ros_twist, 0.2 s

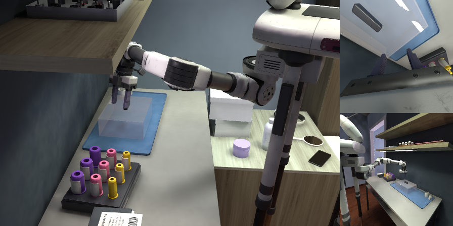R 745 170 933, 4 24 -97, -99 16 0, 55. Base. Camera -20 1201 1555, 41 -79 -46, -88 -47 3

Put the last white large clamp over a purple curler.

twist: {linear: {x: 0.155, y: -0.228, z: 0.000}, angular: {x: -0.06, y: 0.05, z: -1.34}}
gripper: {position: 0.055}
cmd_vel: {linear: {x: 0.000, y: 0.000}, angular: {z: 0.00}}
